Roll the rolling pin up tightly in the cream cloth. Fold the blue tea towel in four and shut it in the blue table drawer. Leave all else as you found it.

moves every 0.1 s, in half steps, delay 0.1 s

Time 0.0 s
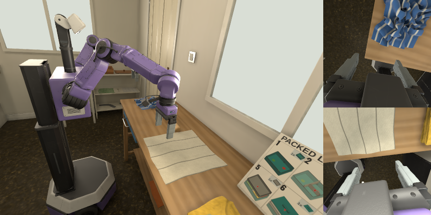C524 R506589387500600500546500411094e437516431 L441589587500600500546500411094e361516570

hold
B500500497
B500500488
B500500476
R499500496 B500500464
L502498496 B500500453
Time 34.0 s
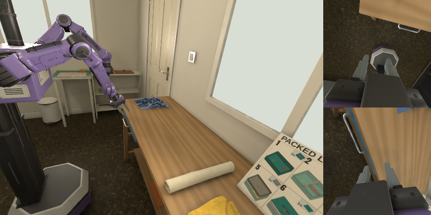C524 R439630497551584518580446527040e401515436 L390592548500600500541500409044e322488551

R435598562518490458500e510654528 L492536519500550500500
R435598562518490458500e499674521 L492536519500550500500
R446590561516492462500e488672510 L491534520500550500500
R464584554514492466500e474662506 L489534519500548500500
R492574545510496474500e464632503 L489534519500548500500
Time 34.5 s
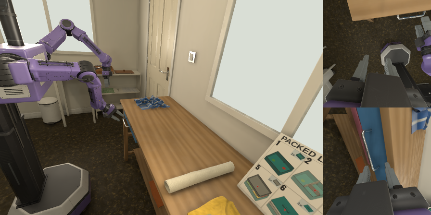C524 R427650509570566529561425525040e401545443 L388599552500600500507500400044e321494558

R516568536506496482500 L491536517500548500503
R539558533 L491536517500550500500
R549550530 L489536519500550500500
R545534521 L489534519500548500500
R527520512502500499460 L489534519502548499500e490534526
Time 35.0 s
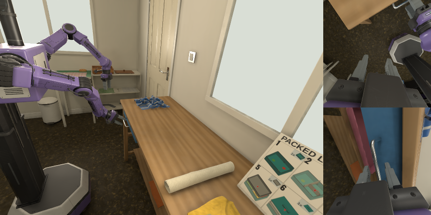C524 R431663517575558532553418524040e393566444 L386606556500600500472500404047e320500564

R515508503 L489534519502548499500e490536526
L491534517500546500500e490534523
L493524513500534500500e492524516
hold
hold
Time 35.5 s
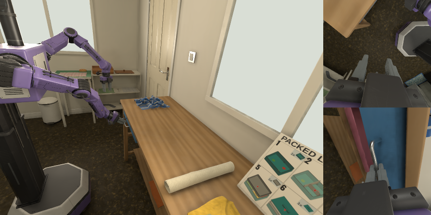C524 R433665518575557533553418523010e391569445 L385612560500600500445500416047e318507569

hold
hold
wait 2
R463502483 L497512505500516500500
R424502466e521498481 L494524512500532500500
R388500449e527500473 L492532516500544500500
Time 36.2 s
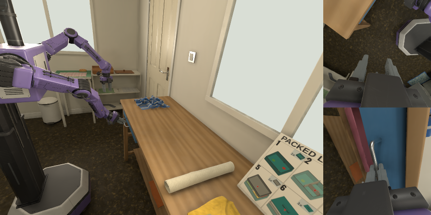C524 R432665517575557533552418523010e391569445 L385614560500600500440500420047e318508570

R373502443e520508474 L488532517500548500503
R371502444e509512483 L487532516500548500500
R371502444e500516490 L487534516500548500500
R371502444e494520492 L488534517500550500500
R371502444e488526494 L489532519502546499500
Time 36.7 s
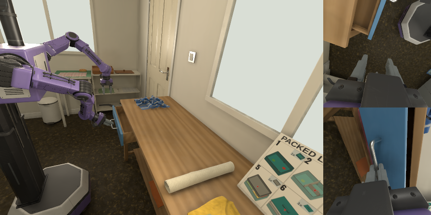C524 R407664506576556533552417522010e395570441 L383621564500600500417499444050e317514573

R368502444e482534494 L492522512502534499500
R368504444e477540493
R368504444e471548492
R368504444e466552489 L499500498
R372504446
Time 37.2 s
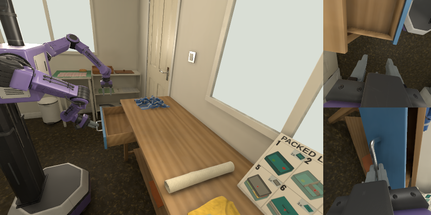C524 R382664495576556532551417522010e391577439 L382624566500600500408500460050e316518575

R379504451
R399504460
R422504470e471540482
R452504482e483530483
R473504491
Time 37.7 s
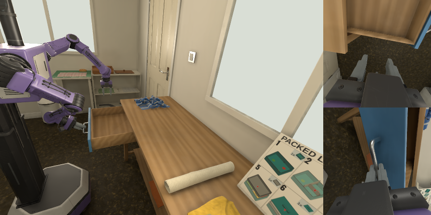C524 R363664486576556532551417522010e383587437 L382624566500600500408500460050e316518575

hold
hold
hold
R493504501500498503524
hold
hold
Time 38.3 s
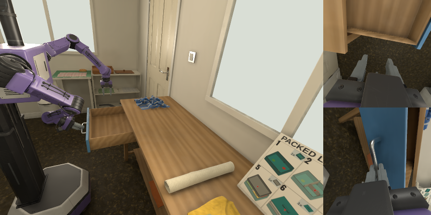C524 R361664485576557532552418522017e382590435 L382624566500600500408500460050e316518575

hold
R499494498500498500509
R487474493500500503500
R474452487498500504500
R480436491496500514500
